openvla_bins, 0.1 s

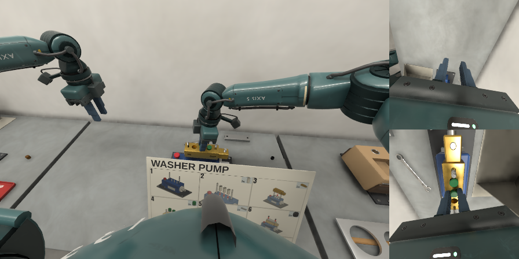R 28 59 551, -13 71 69, 10 70 -71, 16. L -323 -52 507, -1 71 71, 11 -70 71, 28. Base. Head 6 45. Camera 590, 0 -71 -71

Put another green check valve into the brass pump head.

128 128 128 128 128 128 80 128 128 128 128 128 128 65 128 128 128 128 128
